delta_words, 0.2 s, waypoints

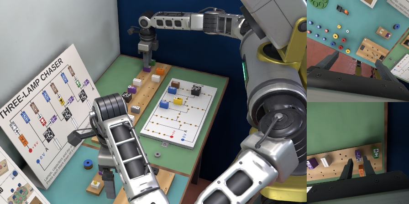R -20 881 1342, 0 100 0, 32 0 95, 30. L -87 697 565, 0 100 0, 12 0 99, 110. Base. Camera 1704, 0 64 77, 100 -1 0

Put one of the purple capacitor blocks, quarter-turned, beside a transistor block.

R left 2 down 2 away 3 cw 2 L right 0 B500500500
